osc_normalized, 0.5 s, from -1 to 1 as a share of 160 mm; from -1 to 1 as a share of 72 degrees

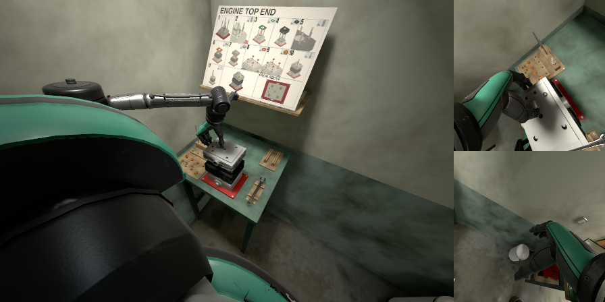R 379 -439 493, 0 0 -100, 100 0 0, 96, tips 15 -12 123, 21 106 124, 4 106 125, -13 107 122, -28 104 102. L 370 411 209, 5 -28 -96, 16 -95 28, 51, tips 15 -16 124, 24 -81 126, 7 -81 125, -10 -43 56, -22 -41 51. Base. Head 43 45. Camera 65 57 641, 51 48 -71, 68 -73 -1

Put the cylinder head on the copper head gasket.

[0.000, 0.000, 0.000, 0.000, 0.000, 0.000, -1.00, 0.000, 0.000, 0.000, 0.000, 0.000, 0.000, 0.000, 0.000, 0.000, 0.000, 0.000, 0.000, 0.000, 0.000, 0.000, -0.001, -0.002, -0.087, 0.000, 0.000, 0.000, 0.26, 0.000, 0.000, 0.000, 0.000, 0.000, 0.000, 0.000, 0.000, 0.000, 0.000, 0.000, 0.000, 0.000, 0.000, 0.000, 0.000, 0.000, 0.000, 0.000, 0.000]
